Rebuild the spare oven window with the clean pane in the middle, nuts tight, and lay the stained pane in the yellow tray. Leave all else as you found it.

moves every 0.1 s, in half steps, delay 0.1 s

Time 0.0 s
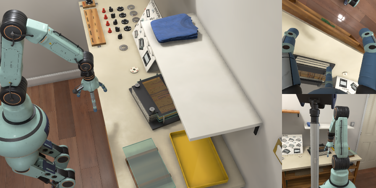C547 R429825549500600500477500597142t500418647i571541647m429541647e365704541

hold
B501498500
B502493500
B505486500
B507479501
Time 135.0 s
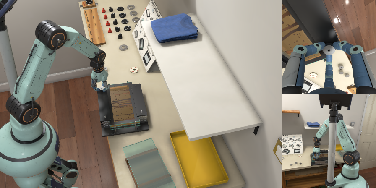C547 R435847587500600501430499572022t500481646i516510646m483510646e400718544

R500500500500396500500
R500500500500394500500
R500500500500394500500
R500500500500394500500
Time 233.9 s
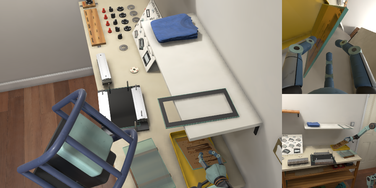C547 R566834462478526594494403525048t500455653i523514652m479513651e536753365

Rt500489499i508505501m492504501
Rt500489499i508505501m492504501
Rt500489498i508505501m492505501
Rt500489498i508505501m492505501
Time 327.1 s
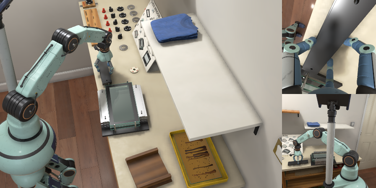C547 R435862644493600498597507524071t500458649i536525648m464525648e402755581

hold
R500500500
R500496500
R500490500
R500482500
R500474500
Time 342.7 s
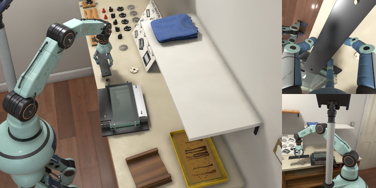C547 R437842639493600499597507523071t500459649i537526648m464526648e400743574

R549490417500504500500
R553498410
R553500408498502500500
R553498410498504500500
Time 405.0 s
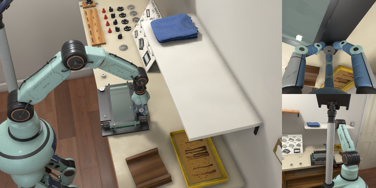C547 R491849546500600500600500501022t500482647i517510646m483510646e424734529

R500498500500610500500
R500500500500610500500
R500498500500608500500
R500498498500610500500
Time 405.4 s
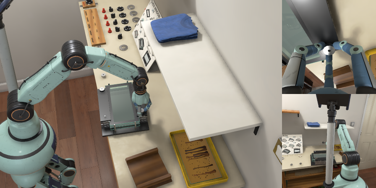C547 R491849546500600500569500427022t500482647i517510646m483510646e424734529

R500500498500610500500
R500498498500610500500
R500498498500610500500
R500498498500608498500
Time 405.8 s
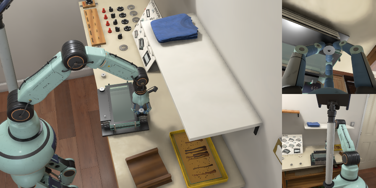C547 R492849546500600500503500400022t500482647i517510646m483510646e424734529

R500498498500606498500
R500498498500610500500i476485484
R500498498500600500500
R500498500500562500500
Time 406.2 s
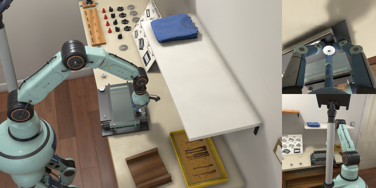C547 R492849546500600500422500437022t500482647i516509646m483510646e424734529

R498498500500522500500
Rt500519490i479487487m522486486
Rt500516492i483490490m518488489
Rt500513494i486492493m515490492
Rt500505498i495497498m505497498
R500498500500492500500t500499500i501500500m499501500
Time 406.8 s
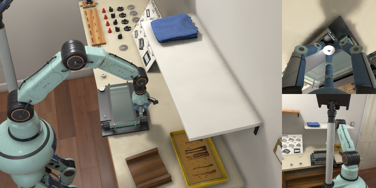C547 R492849546500600500412500452023t500481647i517510646m483510646e423734529

R500500500500452500500t500497500i502501500m498502500
R500500500500412500500t500496500i504502500m496503500
R500500500500394500500t500493500i506503500m495503500
R500500500500390500500t500495500m496502500
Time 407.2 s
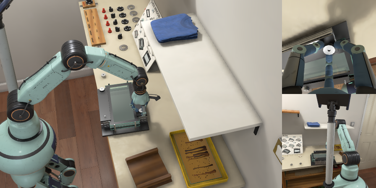C547 R492848546500600500441500419031t500477647i520511646m480512647e423734529

R500500500500392500500t500498499i502501500m498501500
R500500500500392500500
R500500500500392498500
R500500500500392498500
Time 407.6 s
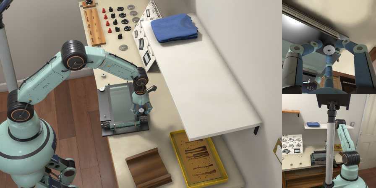C547 R492848546500600500519500402037t500474646i524513646m477513647e424734528

R500500500498390500500
R500500500498392500500
R500500500500390500500
R500500500500390500500
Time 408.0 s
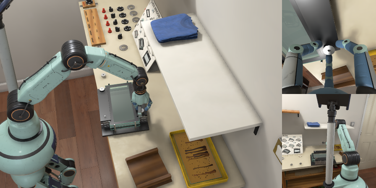C547 R491848546500600500585500448037t500474646i523513646m477513647e423734529

R500500500500390500500
R500500500500390500500
R500500500500390500500
R500500500498390500500
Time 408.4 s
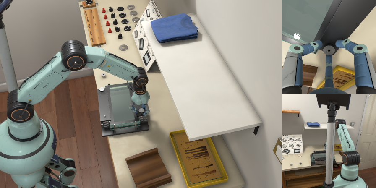C547 R491848546500600500596500528037t500474646i523513646m477513647e423734528

R500500500498390500500
R500500500500392500500
R500500500500392500500
R500500500500390500500
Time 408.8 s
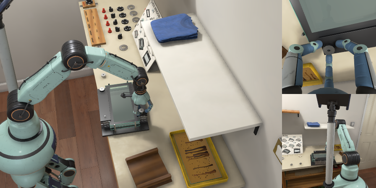C547 R491848546500600500545500589037t500474646i523513646m477513647e424734529

R500500500500390500500
R500500500500392500500
R500500500500392498500
R500500500500392498500
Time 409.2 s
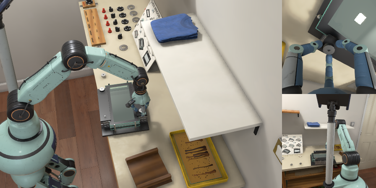C547 R492848546500600500464500593037t500474646i523513646m477513647e424734528

R500500500498392500500
R500500500498390500500
R500500500500390500500
R498500500500398500500
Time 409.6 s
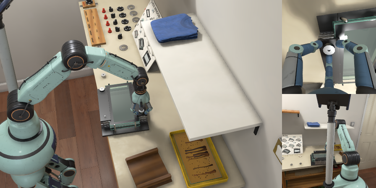C547 R491849546500600500407500537037t500474646i523513646m477513647e424734529

R500500500500438500500
R500500500500480500500
hold
hold
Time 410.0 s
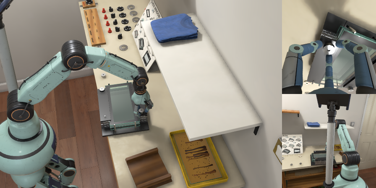C547 R491849546500600500400500499037t500474646i523513646m477513647e424734529

Rt500504500i496498500m504497500
hold
R500500500500502500500t500504500i496498500m504497500
R500500500500510500500t500504500i496498500m505498500
R500500500500548500500t500504500i496498500m505498500
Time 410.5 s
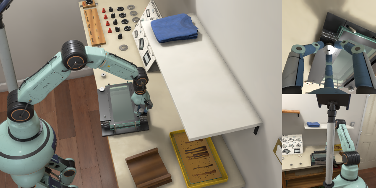C547 R491849546500600500400500500029t500477646i520511646m480511647e424734529

R500500500500588500500t500499500i496498500m505497500
R500500500500606500500t500504498i494497497m506496497
R500500500500608500500t500513494i484492491m515490490
R500502500500608500500t500521490i476487484m524485483
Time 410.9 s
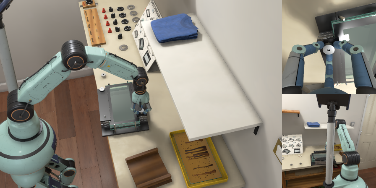C547 R491848546500600500421500561025t500478646i518509647m483510647e424734529

R500500500500610500500t500521489i475487483m525484482
R500500498500608500500i476487484
R500500498500608500500t500520490i476487485m525485483
R500498500500608500500
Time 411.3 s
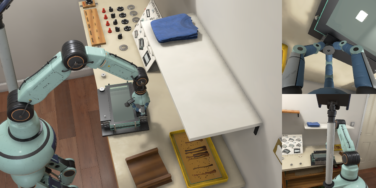C547 R491849546500600500491500600022t500480645i516510645m484510646e424734529

R500498500502610500500
R500498500502610500500
R500498500500610500500
R498498500500610502500
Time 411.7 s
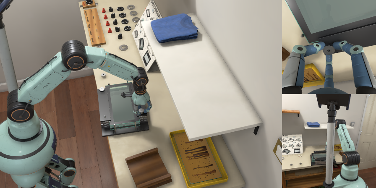C547 R492849546500600500567500574022t500480645i516510645m484510646e424734529

R498498500502610500500
R498498500502608500500
R498498500500608500500
R500498500500610500500
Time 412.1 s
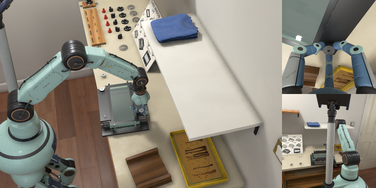C547 R492849546500600500600500501022t500481645i516510646m484510646e424734528

R498498500500610500500
R498498500502608500500
R498498500502610500500
R500498500500610500500i476485485m525483483
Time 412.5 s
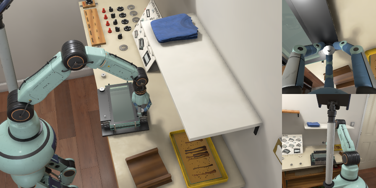C547 R491849546500600500568500427022t500481645i517510646m484510646e424734529

R500498500500608500500
R498498500500608500500
R498498500502608500500
R500498500502608500500
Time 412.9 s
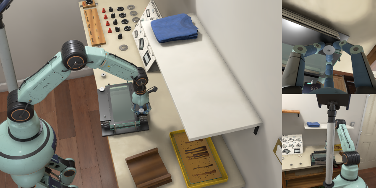C547 R491849546500600500493500400022t500481646i517509646m484510646e424734529

R500498500500610500500
R500498502500610500500
R500498502500600500500
R500498500500564500500
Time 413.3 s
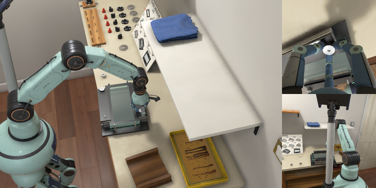C547 R491849546500600500422500437022t500481646i517509646m484510646e424734529

hold
hold
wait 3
R500496500
hold
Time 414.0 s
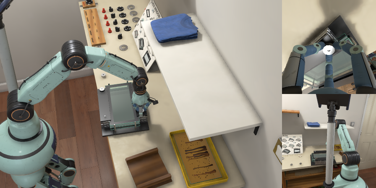C547 R491849546500600500412500452022t500480646i517509646m484509646e424734529

hold
Rt500510496i487493494m513491493
R500496500500492500500t500499500i499500500m501500500
R500496500500452500500t500498500i502501500m498501500
R500498500500412500500t500496500i504501500m497502500
R500500500500396500500i504501499m497502499
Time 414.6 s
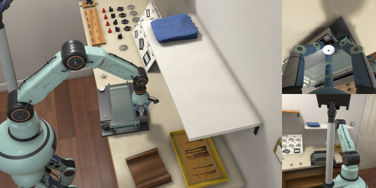C547 R491848546500600500421500439026t500478646i518511647m482510647e423734529

R500500500500392500500t500497500
R500500500500390500500t500499500i502501500m497502500
R500500500500392500500t500499500i502501500
R500502500500392500500t500499500
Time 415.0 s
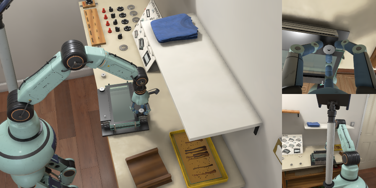C547 R491848546500600500490500401033t500475646i521512646m479512646e423734529

R500502500500392500500
R500500500500392500500
R500500500500390500500
R500500500500392500500i500501500
